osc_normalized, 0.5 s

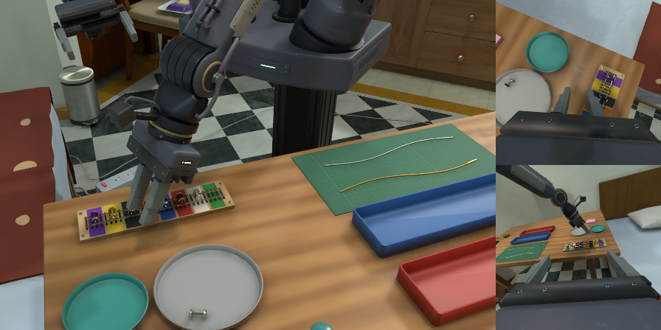R 447 -149 190, 47 83 -28, 84 -52 -13, 110. L 661 129 65, 44 -16 -88, -33 -94 0, 30. Camera 1018 539 523, -68 -43 -59, -54 84 0

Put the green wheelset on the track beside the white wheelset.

[0.000, 0.000, 0.000, 0.000, 0.000, 0.000, -1.00, 0.173, 0.372, -0.001, -0.002, -0.001, 0.518, 0.45]
